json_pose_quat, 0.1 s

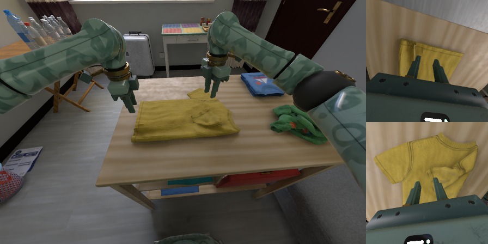R 648 -164 106, -1 1 -100, -92 -38 0, 32. L 591 147 107, 3 0 -100, 100 0 3, 32. Base. Head -6 49. Camera 228 -7 410, 66 -7 -75, -10 -100 0
{"right": {"position": [0.648, -0.164, 0.106], "rotation": [0.002, -0.831, 0.556, 0.006], "gripper": 0.032}, "left": {"position": [0.591, 0.147, 0.107], "rotation": [0.011, 0.706, 0.708, 0.011], "gripper": 0.032}, "base": [0.000, 0.000, 0.000], "head": [-0.098, 0.851]}

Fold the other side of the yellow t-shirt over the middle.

{"right": {"position": [0.649, -0.164, 0.105], "rotation": [0.002, -0.831, 0.556, 0.007]}, "left": {"position": [0.592, 0.146, 0.106], "rotation": [0.010, 0.706, 0.708, 0.011]}, "base": [0.006, -0.002, 0.000]}
